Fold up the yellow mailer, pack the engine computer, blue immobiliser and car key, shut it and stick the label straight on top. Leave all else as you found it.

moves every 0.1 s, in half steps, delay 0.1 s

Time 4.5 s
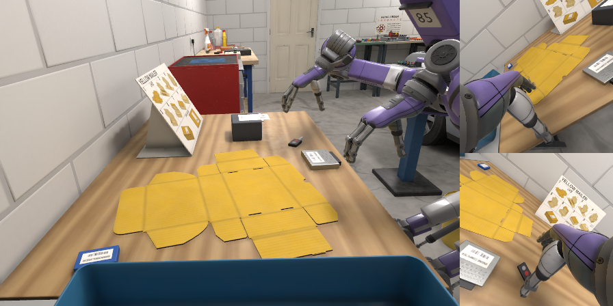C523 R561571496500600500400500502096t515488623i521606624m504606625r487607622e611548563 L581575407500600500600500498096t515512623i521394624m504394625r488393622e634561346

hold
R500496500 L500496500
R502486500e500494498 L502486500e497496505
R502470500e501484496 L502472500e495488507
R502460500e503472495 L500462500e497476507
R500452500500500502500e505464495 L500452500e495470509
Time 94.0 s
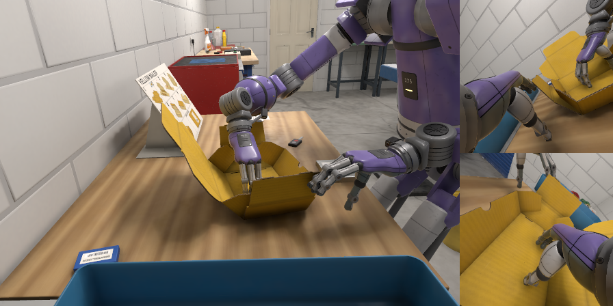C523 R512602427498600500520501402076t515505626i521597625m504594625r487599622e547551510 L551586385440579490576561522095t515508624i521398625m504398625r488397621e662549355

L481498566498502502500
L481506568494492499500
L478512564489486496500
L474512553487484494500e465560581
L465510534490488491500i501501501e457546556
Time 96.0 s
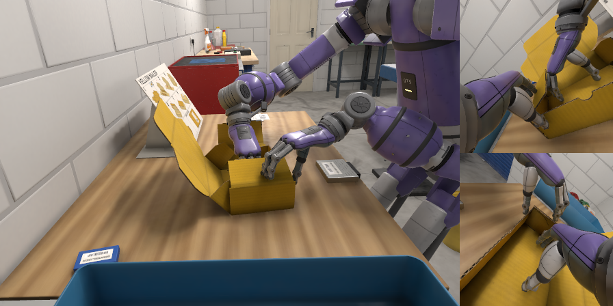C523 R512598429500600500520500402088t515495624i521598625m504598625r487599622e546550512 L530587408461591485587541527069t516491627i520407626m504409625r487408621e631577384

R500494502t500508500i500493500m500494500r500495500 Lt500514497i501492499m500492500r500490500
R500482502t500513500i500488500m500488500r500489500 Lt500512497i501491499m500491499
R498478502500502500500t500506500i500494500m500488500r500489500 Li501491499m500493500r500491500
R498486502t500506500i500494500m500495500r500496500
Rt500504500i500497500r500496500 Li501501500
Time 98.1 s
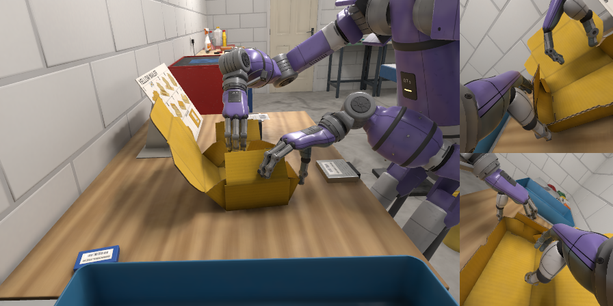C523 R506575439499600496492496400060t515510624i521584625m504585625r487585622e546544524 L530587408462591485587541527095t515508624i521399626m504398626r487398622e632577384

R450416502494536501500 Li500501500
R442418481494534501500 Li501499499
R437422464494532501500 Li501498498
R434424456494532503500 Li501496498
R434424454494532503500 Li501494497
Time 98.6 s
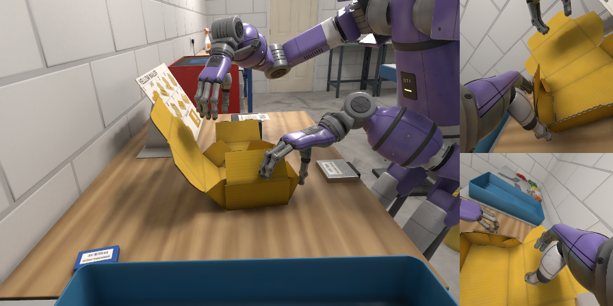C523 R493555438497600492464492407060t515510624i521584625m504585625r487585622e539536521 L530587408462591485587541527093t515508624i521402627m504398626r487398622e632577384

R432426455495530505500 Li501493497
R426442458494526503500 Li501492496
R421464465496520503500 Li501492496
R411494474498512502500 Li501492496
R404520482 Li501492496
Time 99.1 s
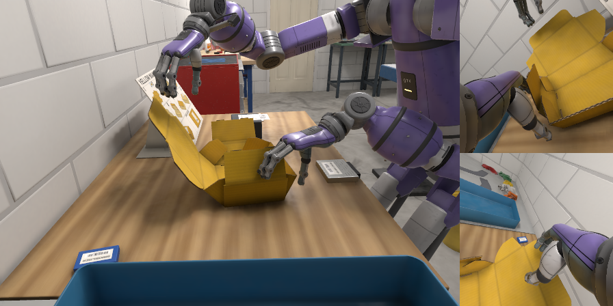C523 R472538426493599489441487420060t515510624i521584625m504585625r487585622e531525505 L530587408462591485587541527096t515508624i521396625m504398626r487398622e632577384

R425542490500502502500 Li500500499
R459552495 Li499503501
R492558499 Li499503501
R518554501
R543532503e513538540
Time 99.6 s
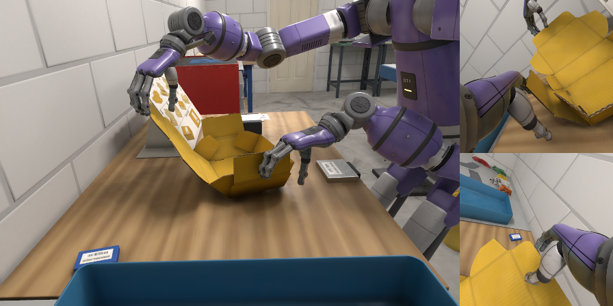C523 R460549424492599489440487421060t515510624i521585625m504585625r487585622e530523495 L530587408462591485587541527094t515508624i521399626m504398626r487398622e632577384

R559504502e510528547
R567486501
R569480499
R566478495
R564478495
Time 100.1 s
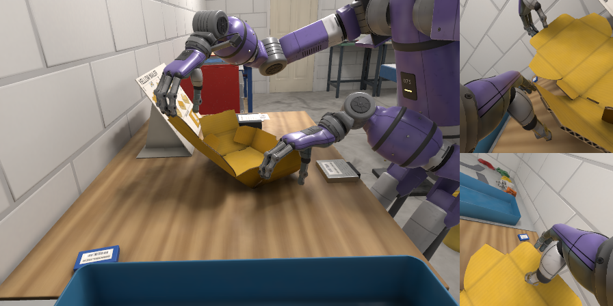C523 R474549424491599489440486421060t515510624i521585625m504585625r487585622e533530505 L530587408462591485587541527094t515508624i521400626m504398626r487398622e631577384

R566480495
R568482497
R568488495
R568492495
R564496495
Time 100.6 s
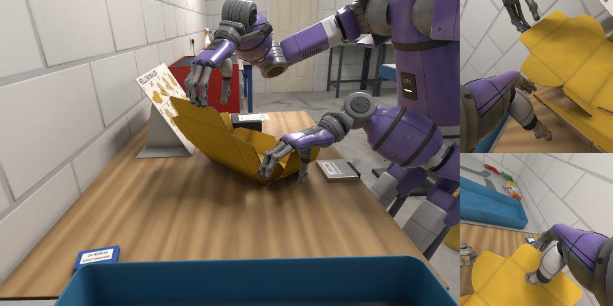C523 R493544422491599489440486421060t515510624i521585625m504585625r487585622e535533509 L530587408462591485587541527094t515508624i521400626m504398626r487398622e631577384

R560500496
R552502497
R544502497
R544502497
R538502498
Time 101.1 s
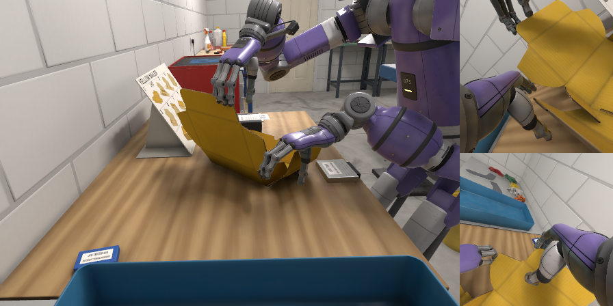C523 R507544421491599489440486421060t515510624i521584625m504585625r487585622e536536510 L530587408462591485587541527094t515508624i520400626m504398626r487398622e631577384

R524502498
R510502498
hold
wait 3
R498498500
hold
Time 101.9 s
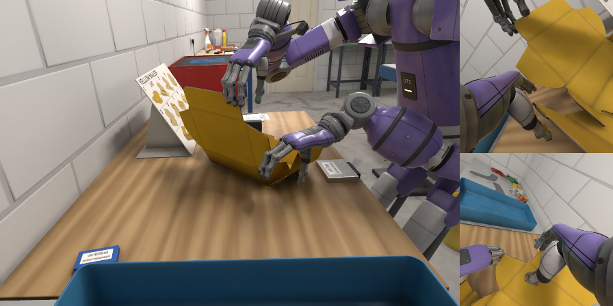C523 R512544421492599489440486421060t515510624i521584625m504585625r487585622e537537510 L530587408462591485587541527094t515508624i520400626m504398626r487398622e631577384

hold
hold
R500470502t500495500i500505500m500505500r500505500 L520500464501502506500
R499444508500496500500t500489500i500511500m500510500r500511500 L541498430500502510500
R500450526502484500500t500487500i500513500m500512500r500513500 L552496412500502512500
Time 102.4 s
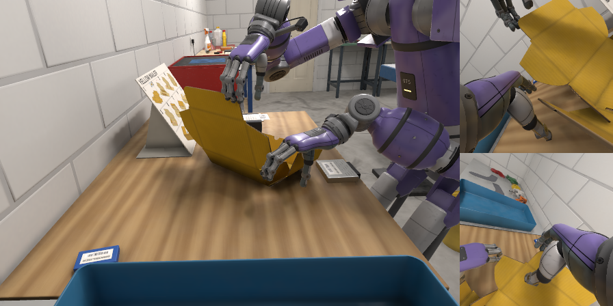C523 R511540422492599489440486421066t515507624i521587625m504588625r487588622e536536510 L532587403459590485586543527094t515508624i520400626m504398626r487398622e634576382

R498480549504472499500 L551496415500502512500e585436417
R493498566504466497500 L551498415500504514500e586422419
R493504568506464497500 L549498417500504514500
R497510565506464497500 L549498417500502512500
R497510565506462497500 L547496419500502512500
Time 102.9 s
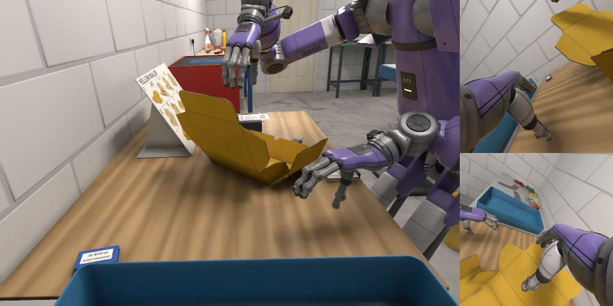C523 R511536435496599491464490407088t515495624i521598625m504598625r487599622e537532520 L545585380449585487581553524094t515508624i520400626m504398626r487398622e656558361

R498522561506462497500 L530498450
R499534557506462499500 L513500480498500502500
R500548551506462499500 L500500498
R502554546504462499500
R503560542504462501500
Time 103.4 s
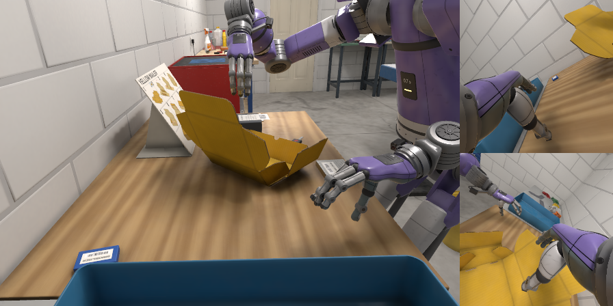C523 R511544450500600495497495400088t515495624i521598625m504598625r487599622e542533531 L550585372445582488579556524094t515508624i520400626m504398626r487398622e667549358

R503562542504464501500 L500500500
R505562542506464499500
R505564542506462499500
R504566536504462501500
R503572532502466502500
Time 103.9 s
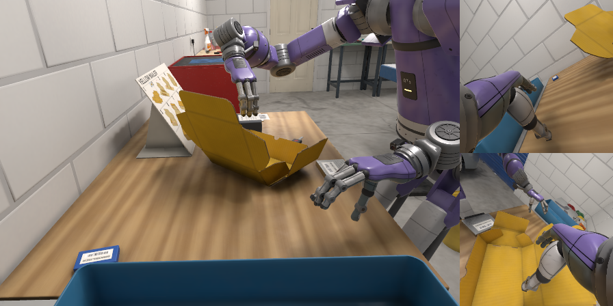C523 R512561461501600498531498405088t515495624i521598625m504598625r487599622e547537535 L550585372445582487579556524094t515508624i520400626m504398626r487398622e667549358

R500580522502470502500
R498590511502474502500
R496600501502478500500
R493606497502484500500
R495604495500488502500e504524477
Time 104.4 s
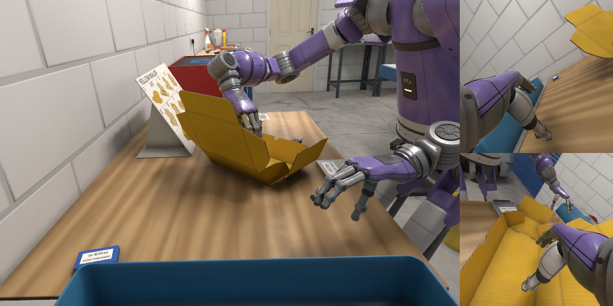C523 R512582465500600500552500414088t515495624i521598625m504598625r487599622e549543533 L550585372445582487579556524094t515508624i520400626m504398626r487398622e667549358

R497600496500492502500
R498570498
R500540498
R500520500
R500518502
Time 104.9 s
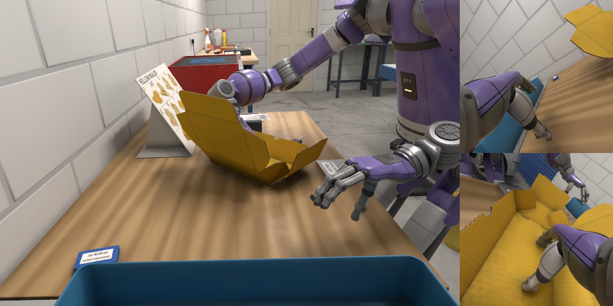C523 R511602464500600500557500418088t515495624i521598625m504598625r487599622e551548528 L550585372445582487579557524094t515508624i520400626m504398626r487398622e667549358

R500518502
hold
Rm499501502
Rm499502502
Rt499501501
Rm498502502
hold
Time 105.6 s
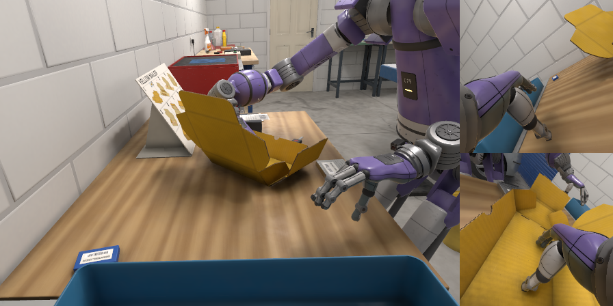C523 R511602464500600499557499418088t515495624i521598625m505597624r487599622e551549528 L551585372445582487579557524094t515508624i520400626m504398626r487398622e667549358

Rm498503502 L498498498
hold
Rm498503502
hold
Rt499500499m498504502
R501520494504506499500
R502520477504512499500
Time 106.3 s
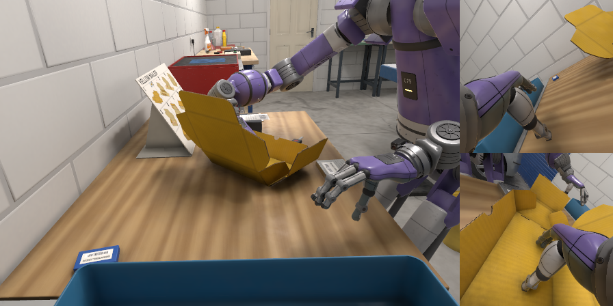C523 R511602464500600498557498418088t515496625i521598625m504597625r487599622e551549528 L551585372445582487579557524094t515508624i520400626m504398626r487398622e667549358

R504520461504518501500
R502520453506522501500m496507501
R502520453506522501500t500503501m496509501
R503520457506522501500m495511501
R505520457506522501500t501504501m496511501
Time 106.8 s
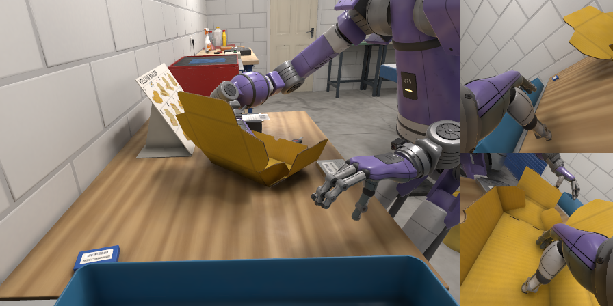C523 R511602457501600498546498411088t514493623i521598625m505594625r488598622e552551525 L551585372445582487579557524094t515508624i520400626m504398626r487398622e667549358

R507520456506522501500t501505501
R507520456506522499500t502506501m498508501r498502499
R505520457506522499500m500505501r498503499
R505518457506522499500t503506502
R507518458506520499500t503507502m501501501r497504500
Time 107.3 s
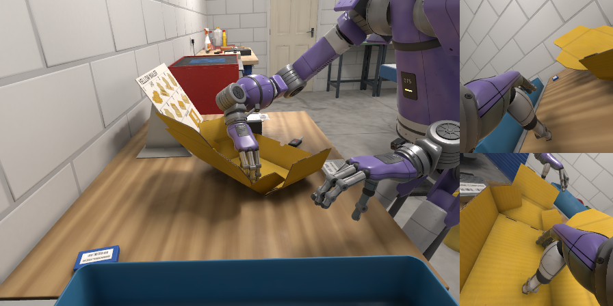C523 R512602445500600498528498404093t513493623i521598625m502603625r489597621e552554521 L551585372445582487579557524094t515508624i520400626m504398626r487398622e667549358

R507518456506522499500i500499501m501502501
R507520456506522499500t502514502i500494501m502497501r499503500
R509520454504522497500t502525502i500487502m502493501r499502500
R509520454504520497500t503537500i499481501m501490501
R506524464504516497500t503534500i499486501
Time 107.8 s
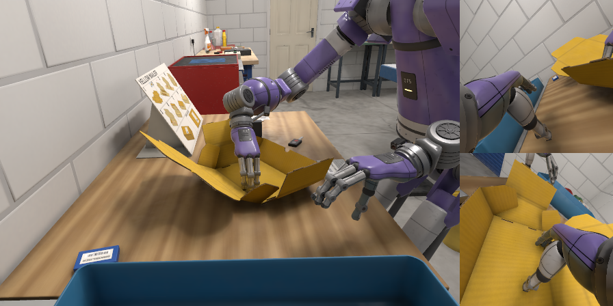C523 R513602435499600498510498400085t513497625i521593627m504600626r489595622e553556517 L551585372445582487579557524094t515508624i520400626m504398626r487398622e667549358

R505532481t503520500i499497500m500497500
R503536493t503506500i500507500m500498499
Rt502498500i500511499m500500499
Rt502493500i500514499m500502499
Rt501491500i500515499m500503500
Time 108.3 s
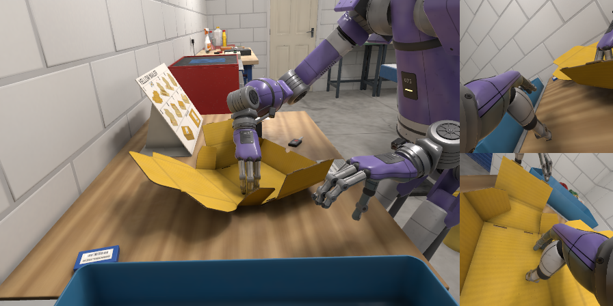C523 R513602430499600499503499400059t514512626i521579627m504593625r488596622e553557513 L551585372445582487579557524094t515508624i520400626m504398626r487398622e667549358

Rt501491499i500507499m500503500
Rt501491500i500504500
Rt501491500i500503500m500505501
Rt501490500
R502522512
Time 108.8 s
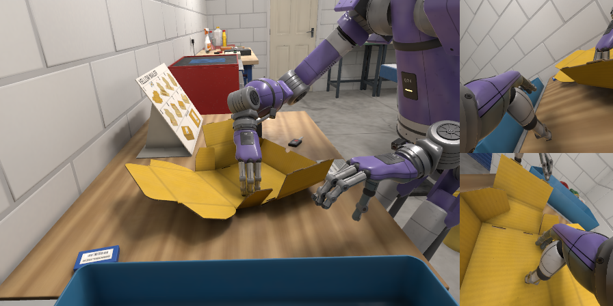C523 R514602429499600500503500400071t514508626i521596626m504592625r488598622e553557512 L551585371445582487579557524094t515508624i520400626m504398626r487398622e667549358

R502500512t502489498i500501499
R502478510m500505501
R501456504
R494438511t500497500i500502500
R482432527t500498500
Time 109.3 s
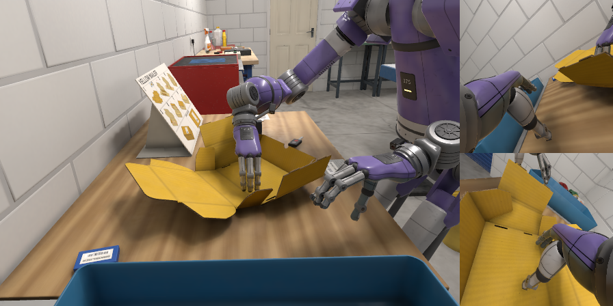C523 R514598430500600500503500400085t515497625i521597625m504598626r488599621e552556514 L550585372445582487579557524094t515508624i520400626m504398626r487398622e667549358

R471430543
R466432550500496500500
R458446550500488500500
R453468544500480500500
R446484541500472502500
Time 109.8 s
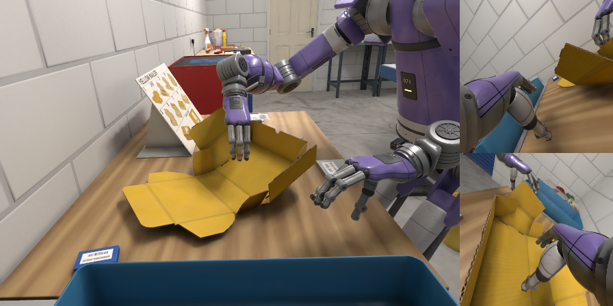C523 R506580441499600499507499400088t515495625i521599625m504598626r488599621e547548520 L550585372445582487579557524094t515508624i520400626m504398626r487398622e667549358

R444492542501466504500
R446496539499464504500
R443498538499464504500
R441498538501464504500
R441498538501464504500
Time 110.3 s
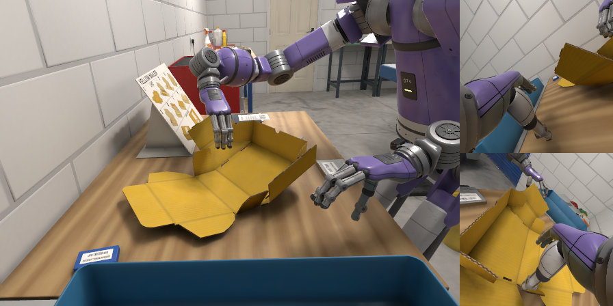C523 R492578452497600498535499406088t515495625i521599625m504598626r488599621e540540516 L550585372445582487579557524094t515508624i520400626m504398626r487398622e667549358

R458498529500474502500
R482500513500488502500
hold
R500502502
hold
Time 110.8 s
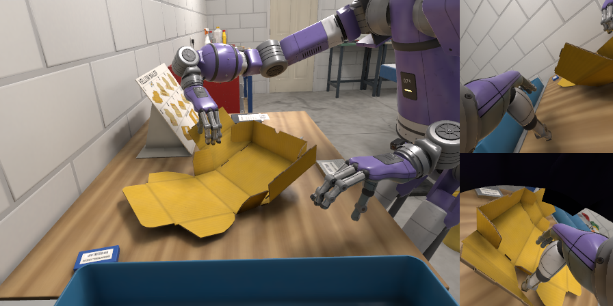C523 R483577457495600497552500415088t515495625i521599625m504598626r488599621e534532509 L550585371445582487579557524094t515508624i520400626m504398626r487398622e667549358

hold
hold
R500502500
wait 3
Le507508515
Le515524544
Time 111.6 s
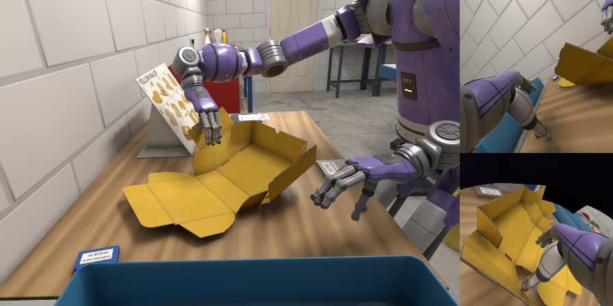C523 R483577457495600497552500415088t515495625i521599625m504598626r488599621e535532509 L550585371445582487579556524094t515508624i520400626m504398626r487398622e667549358

Le519534566
Le518536572
Le512534571
Le508532570
Le503528566
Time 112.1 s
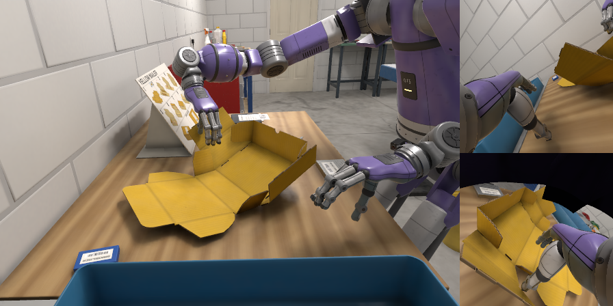C523 R483577457495600497552500415088t515495625i521599625m504598626r488599621e535532509 L550585371445583487579556524094t515508624i520400626m504398626r487398622e671556373

Le500524563
Le497522557
hold
hold
hold
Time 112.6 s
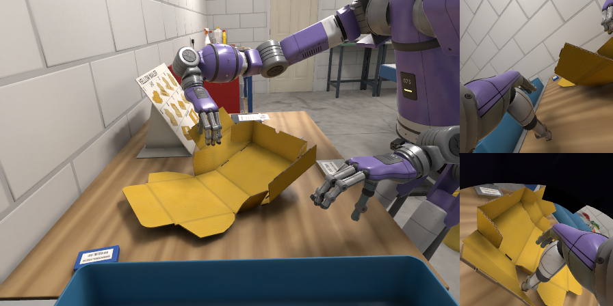C523 R483577457495600497552500415088t515495625i521599625m504598626r488599621e535533509 L550585372445582487579557524094t515508624i520400626m504398626r487398622e671562387

hold
R500478500t500502500i500498500m500498500r500497500 L456492493504502485500t500495501m500502500r500502500
R502456500t500507500i500492500m500493500r500492500 L413482486507502470500t500493501i501501500m500504500r500505500e373544408
R501452496501504496500t500511500i500488500m500489500r500488500 L391474482508502462500m500504500r500505500e331542398
R505464493503510493500t500511500i500489500m500488500r500488500 L392474486508504460500t500496500i500500499m500504500r500505500e319522413
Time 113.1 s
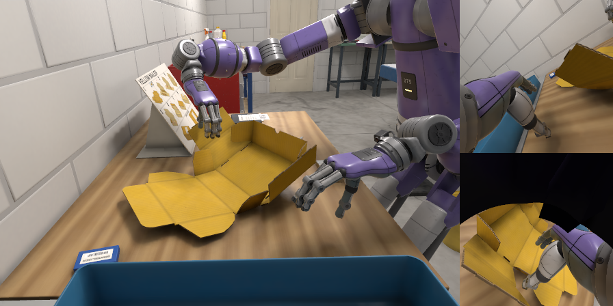C523 R484573457495600497552500415082t515498625i521595626m504595626r488595621e534531510 L542583370453588490584548524089t515504625i521401626m504400626r487400622e659567378

R511474492503518491500t500510500i500489500m500488500r500489500 L405472488506506464500t500497500m500504500r500505500
R514486489504524487500t500504500i500497500m500499500r500495500 L421470489505512471500t500497500i500496498m500505500r500505500
R518494485506528485500t501519498i500489499m500495499r500497500 L444468495507520481500t500496500i500491498m500505500r500505500
R517496483506528485500t500501500i500498500m500497500 L468466501507528491500m500505500r500505500
R520498485506528485500t500505500i500496500m500496500 L487466508508534499500t500497500m500505500r500505500
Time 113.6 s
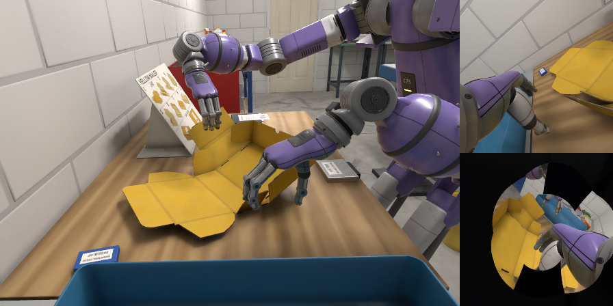C523 R487567454506600501534499406045t516519624i521577625m504581625r488581621e534531511 L520576368481598499597519515078t515497625i521401626m504408626r487409621e620566360

R518496487506526487500t499495500i500503500m500499500e504506512 L498466511509536503500t500497500m500505500r500505500
R511498492503516491500e502500510 L500466512509538503500t500497500m500505500r500505500
Ri500502500 L500468512509538503500t500497500m500505500r500505500
R500500500 L500466512509538503500t500497500m500505500r500505500
R500500500500500500500 L502470514509538503500t500497500m500505500r500505500
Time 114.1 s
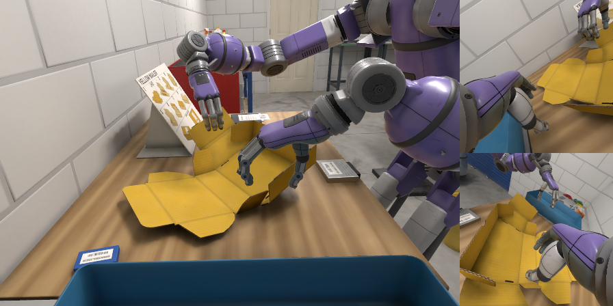C523 R490566452514599503520500402050t515515624i521579625m504579625r488580621e535532513 L519567372482598512597520484071t515493625i521398625m504416626r487417621e617559351

L507472517509538503500t500497500m500505500r500505500
L514478522509538503500t500497500m500505500r500505500
L523484527509538503500t500497500m500505500r500505500
L528490532509538503500t500497500m500506500r500505500
L535494537509538503500t500497500m500505500r500505500e501504504
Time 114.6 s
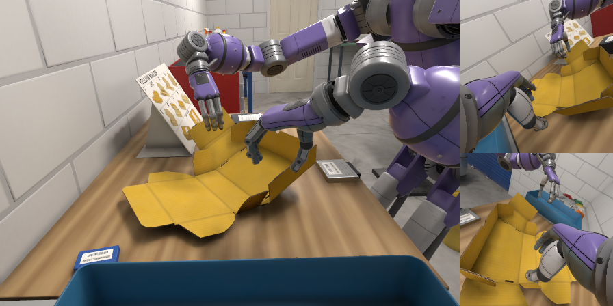C523 R490566452514599503520500402050t515515624i521580625m504579625r488580621e535532513 L523561378486596525585525453063t515489625i521398625m504424626r487425622e614554347

L541498542509538503500t500497500m500506500r500505500e503508508
L544502543509538503500t500497500m500506500r500505500
L541504540508534501500t500496500m500506500r500505500
L532512535506526501500t500496500m500506500r500505500
L521520531504516499500t500496500m500506500r500505500
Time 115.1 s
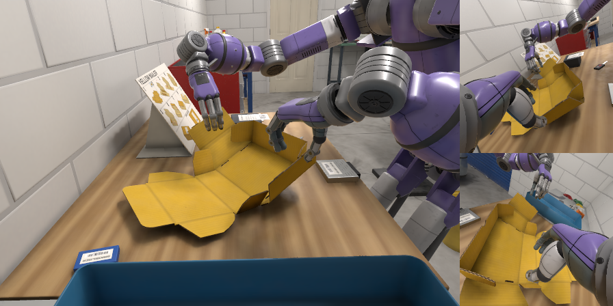C523 R490566452514599503520500402050t515515624i521580625m504579625r488580621e535532513 L533561388493593535565531431053t515484625i521398625m504433626r487433622e616555348

L512526524502508500500t500496500m500506500r500505500
L507530519t500496500m500506500r500505500
L505532517t500496500m500506500r500505500
L505532517t499495500m500506500r500505500
L505532517t499495500m500506500r500505500
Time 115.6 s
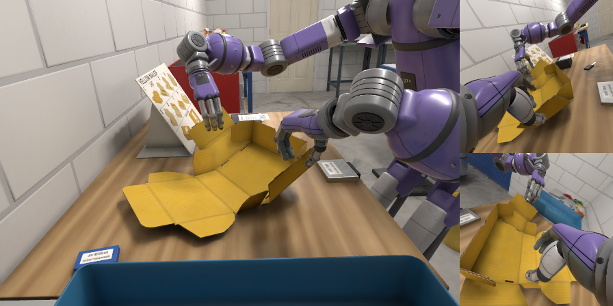C523 R490566452514599503520500402050t515515624i521580625m504579625r488580621e535532513 L536568394495593537561532428042t515478625i521398625m504443626r487441622e618558351

L505530517t500495500m500506500r500505500
L504520512t500495499m500504499r500505500
Lt500495499
Lt500496500
hold
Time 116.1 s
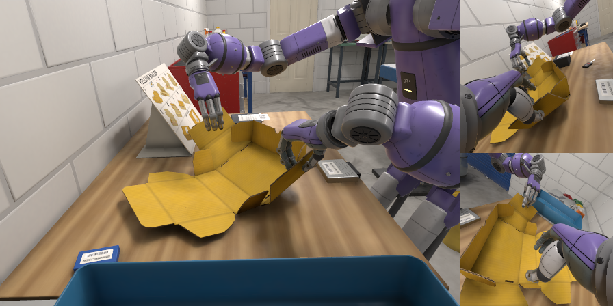C523 R490566452514599503520500402050t515515624i521580625m504579625r488580621e535532513 L537573397495593537561532428032t515470624i521398625m504450625r487448622e621561353

Lt500497500
Lt500496500
Lt500496500
Lt500496500
Lt501486495i500508502m500504498r500479500
Lt504470486i500519504m500510495
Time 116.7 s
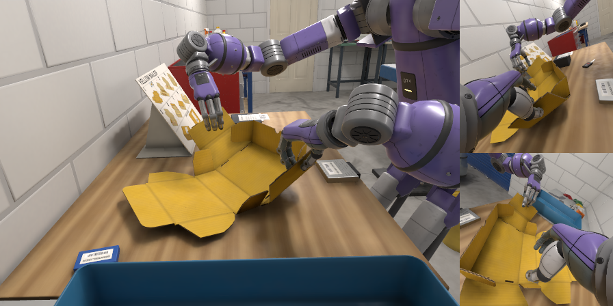C523 R490566452514599503520500402050t515515624i521580625m504579625r488580621e535532513 L537573397495593537561532428026t515465625i521398626m504449625r487448622e621561353

Lt506461476i499526503m501515491
L502502502t505466479i500519501m502517490
Lt504472483i500511499m503521488r501500500
Lt503466485i500513493m503527486r500505500
Lt502463484i500510493r500511500
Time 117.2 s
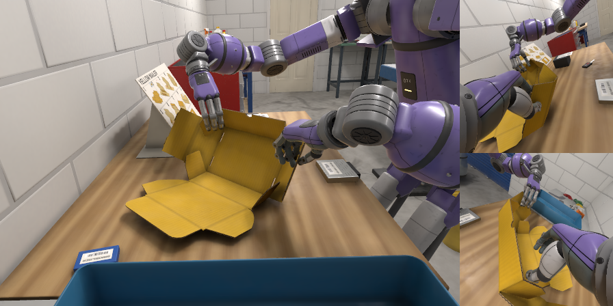C523 R490566452514599503520500402050t515515624i521580625m504579625r488580621e535532513 L537573397495593537561532427000t518452620i520432629m504445627r488429622e621561353

Lt502462481i500507493m503529483r500515500
Lt502462477i500506496m504531480
hold
L500502498494502503500t502463476i501506498m504533479
L501502496488506510500
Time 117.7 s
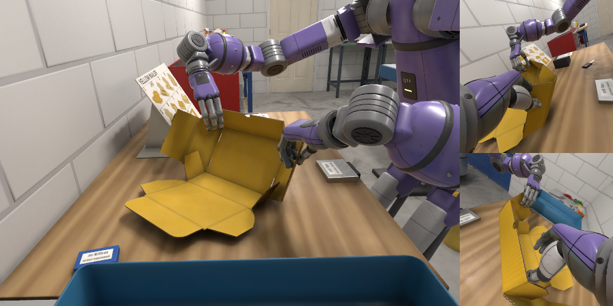C523 R490566452514599503520500402050t515515624i521580625m504579625r488580621e535532513 L538573397495593537560532427000t517448623i520433624m503443629r488444622e621561353

L501502496484510515500
L503502495482512515500t501463476m504533477
L503502495481512517500
L505502493481512517500t499465477m504533477
L505504493483512517500
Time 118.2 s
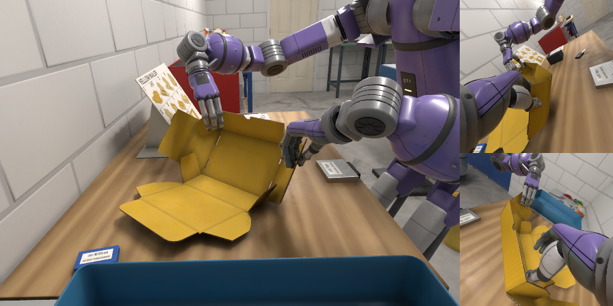C523 R490566452514599503520500402050t515515624i521580625m504579625r488580621e535532513 L538573396485595526549530418000t519447623i520431624m503444629r488445622e622560352

L505506491483512517500
L505508491483512519500
L505508491485512519500t497466477m504532477
L507510491485512519500
L506512489485512519500t495466478i501510498
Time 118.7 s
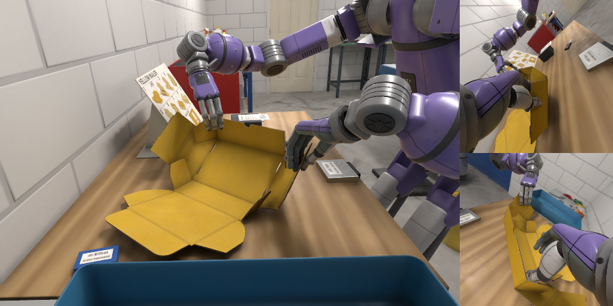C523 R490566452514599503520500402050t515515624i521580625m504579625r488580621e535532513 L539575393469594514533524409000t520446622i520429624m503447627r488445622e626558350

L506514489485512521500e523502504
L506516487485512521500t493467478i501511498e523504506
L506516487487512520500
L506518485487512520500t491468478i501514497
L505518483487512520500
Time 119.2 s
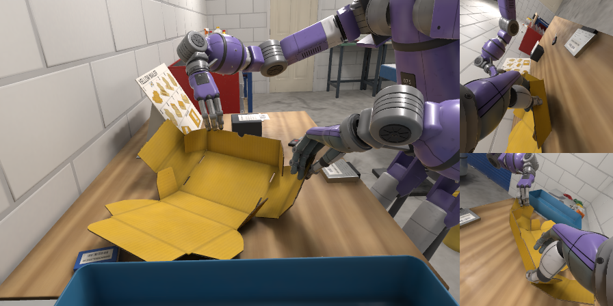C523 R490566452514599503520500402050t515515624i521580625m504579625r488580621e535532513 L540578390453588508517518403000t523444622i519428625m504454624r488445622e632559351

L503518483488512522500t500464475i502513497m502513493
L503518483489514522500
L501518482491514520500t499467475m501509493
L494516475492516515500t496476478
L482510466495516509500
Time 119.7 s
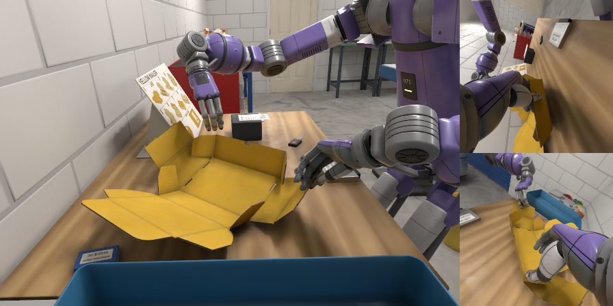C523 R490566452514599503520500402050t515515624i521580625m504579625r488580621e535532513 L540583385437578507502511401000t528435617i519426625m505455623r488445622e639558352

L475506462496518503500t493481483
L471506458498520500500
L476504467500518500500t493482485m500506496
L487502482
hold
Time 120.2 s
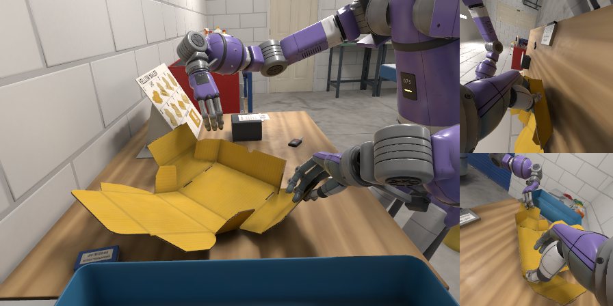C523 R490566452514599503520500402050t515515624i521580625m504579625r488580621e535532513 L534584376437576516486509401000t529435615i519428624m504457621r488445622e630557348

hold
hold
R499514470506490497500t500506500i500495500m500495500r500495500
R496530440509480494500t500511500i500489500m500489500r500489500
R495536424511476494500t500512500i500488500m500488500r500488500
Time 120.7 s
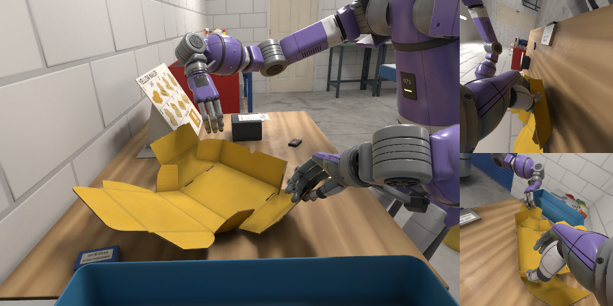C523 R490568449515599506525502403044t515518624i521576625m504576625r488577622e534532511 L534584376437576516486509401000t528435615i519428624m504458621r488445622e629556348

R496536430513476494500t500510500i500488500m500488500r500488500
R501536445512480496500t500509500i500495500m500495500r500495500
R503536467506488499500t500502500i500495500m500495500r500495500
R506540489502494500500t500503500i500496500r500496500
R507540503t500503499i500497499m500498499
